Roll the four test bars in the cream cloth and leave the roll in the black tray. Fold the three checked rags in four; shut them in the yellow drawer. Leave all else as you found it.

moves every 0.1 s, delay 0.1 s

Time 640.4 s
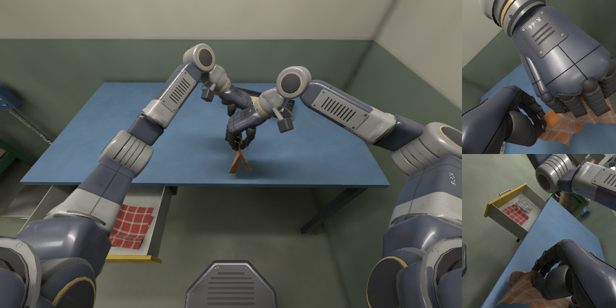C552 R507605340500600500400500501001t517541623i522558626m504557625r487552622l472554610e598567302 L507605366500600500400500500000t517456622i521441625m504443625r488447622l472445609e438583313 E500552

hold
hold
B500505500
B500515500
B500526500
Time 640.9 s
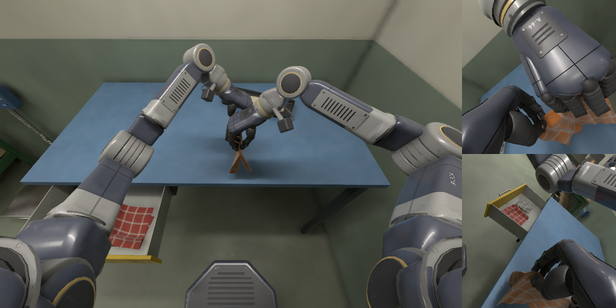C552 R507605339500600500400500501001t517541623i522557626m504557625r487552622l472553610e597567302 L507605366500600500400500500000t517456622i521441625m504443625r488447622l472445609e437583313 E500552

R493499499500500499500 B500536500
B500546500
B500553499
B500559499
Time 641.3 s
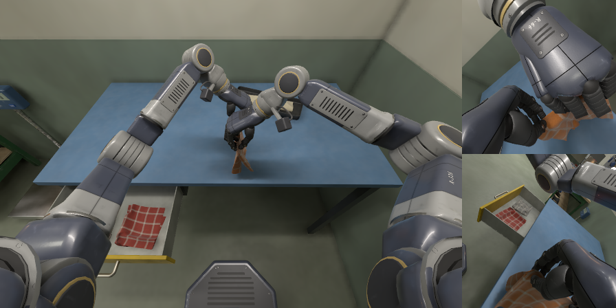C552 R506605340500600500400500501001t517541623i522557626m504557625r487552622l472553610e596566303 L506605366500600500400500500000t517456622i521441625m504443625r488447622l472445609e437583313 E500552

R501499498 B500563500
B500565500
B500564499
B500562499
